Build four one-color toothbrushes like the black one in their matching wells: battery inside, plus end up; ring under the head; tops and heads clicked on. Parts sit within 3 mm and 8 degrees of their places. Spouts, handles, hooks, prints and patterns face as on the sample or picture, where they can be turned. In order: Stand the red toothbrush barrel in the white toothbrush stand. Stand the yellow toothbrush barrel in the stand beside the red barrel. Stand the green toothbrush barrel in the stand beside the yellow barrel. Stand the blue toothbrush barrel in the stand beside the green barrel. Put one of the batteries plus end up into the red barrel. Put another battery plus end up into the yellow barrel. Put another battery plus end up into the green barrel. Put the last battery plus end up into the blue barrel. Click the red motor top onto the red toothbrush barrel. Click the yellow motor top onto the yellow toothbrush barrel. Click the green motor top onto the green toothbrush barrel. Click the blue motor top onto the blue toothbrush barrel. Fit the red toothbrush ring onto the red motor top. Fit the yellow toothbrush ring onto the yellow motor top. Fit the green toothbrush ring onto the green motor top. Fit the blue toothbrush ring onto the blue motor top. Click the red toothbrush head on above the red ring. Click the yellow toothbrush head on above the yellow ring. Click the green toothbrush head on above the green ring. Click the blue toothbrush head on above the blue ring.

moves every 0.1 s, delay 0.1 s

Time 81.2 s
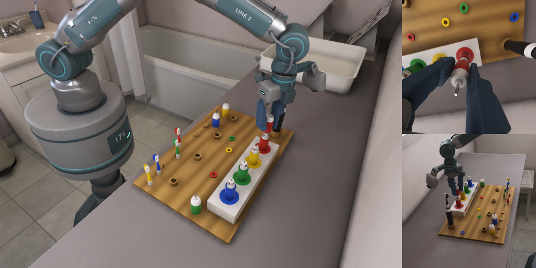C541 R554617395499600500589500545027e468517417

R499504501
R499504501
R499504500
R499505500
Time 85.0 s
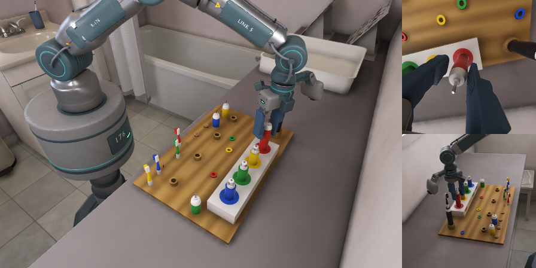C541 R555623395499600500589501545038e470520417

R495464508500497500500
R489468523500493500500
R481480540500490500500
R477493550500489500500
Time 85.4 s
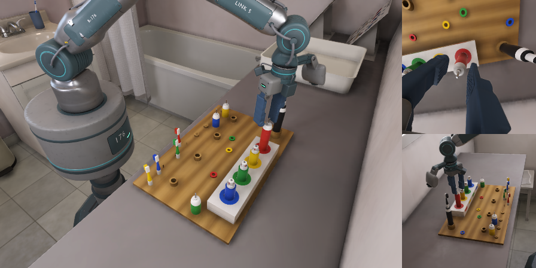C541 R553611399499600500587501549038e466514420

R476500551500489500500
R476506550500488500500
R477508550501488500500
R477511550501489500500
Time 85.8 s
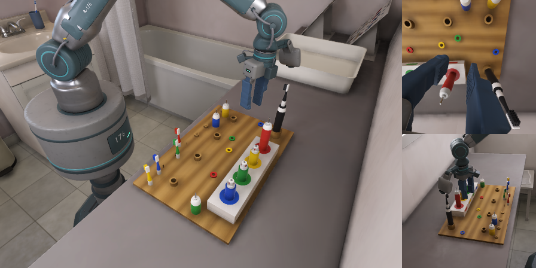C541 R544611420500600499578501562038e459504430

R477512549501489500500
R477515548501489500500
R477516547501489500500
R479518543500490500500
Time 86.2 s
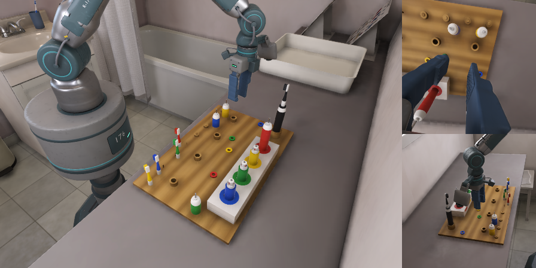C541 R535616440500600499567500574038e454500439

R482518537500491500500
R487516525501493500500
R492512513501495500500
R496506504
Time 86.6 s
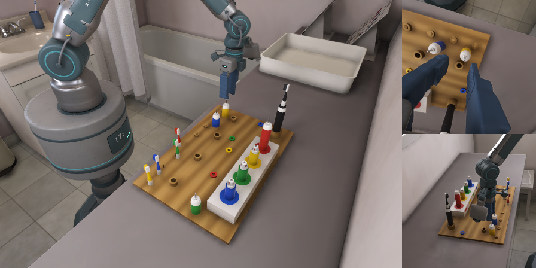C541 R528624455500600499557501582038e454500446

hold
hold
hold
hold
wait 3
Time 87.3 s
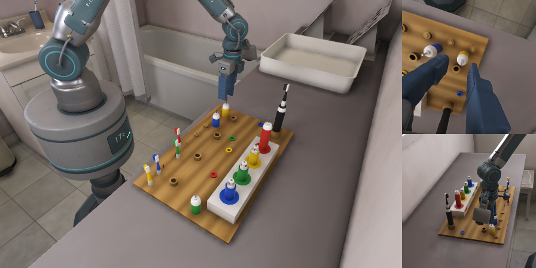C541 R527626457500600500556500583038e454501447

R500508499
R500518499
R500525500
R500524500
R499521500
